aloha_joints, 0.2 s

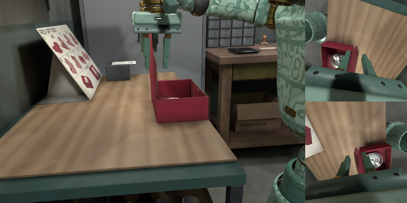R joints 111 31 -85 79 137 -124 1, 585 -186 1050, 7 -1 -100, -100 -1 -7, 34. L joints 115 18 -91 73 139 -118 6, 580 93 1047, 5 1 -100, 100 2 5, 34. Torso joints 263. Base. Camera 628 738 1163, -5 -95 -32, -100 7 -4
[2.007, 0.313, -1.593, 1.274, 2.420, -2.054, 0.103, 0.31, 1.945, 0.538, -1.484, 1.375, 2.393, -2.170, 0.022, 0.31, 0.263, 0.000, 0.000, 0.000]

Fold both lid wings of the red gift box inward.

[2.008, 0.312, -1.593, 1.271, 2.421, -2.056, 0.101, 0.00, 1.947, 0.538, -1.485, 1.377, 2.396, -2.171, 0.024, 0.00, 0.263, 0.000, 0.000, 0.000]
